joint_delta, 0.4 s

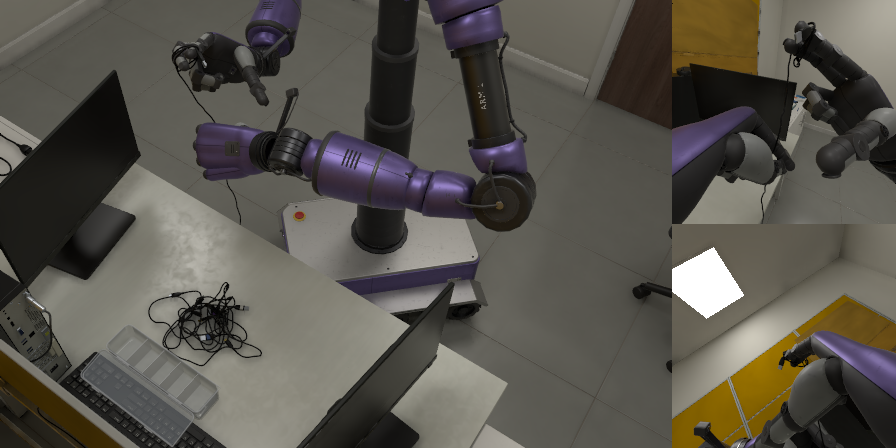R joints 18 19 -72 92 37 43 49, 478 198 1202, -1 98 21, 80 -12 59, 168, tips 26 -18 216, 42 186 217, 11 184 219, -17 70 115, -37 68 105. L joints -17 42 -18 122 53 -30 28, 503 197 1007, 1 -71 -70, -99 9 -11, 0, tips 13 -86 213, 33 -79 216, 12 -79 110, -18 -75 98, -39 -73 89. Torso joints 766. Camera 471 1529 2286, -12 -62 -78, -98 17 2

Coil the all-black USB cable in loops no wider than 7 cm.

R549524487463433508467500i502506497m500501500r500499500l500500499 L468509538551427403574500t515484494i501516493m500501500r500500499l501499500
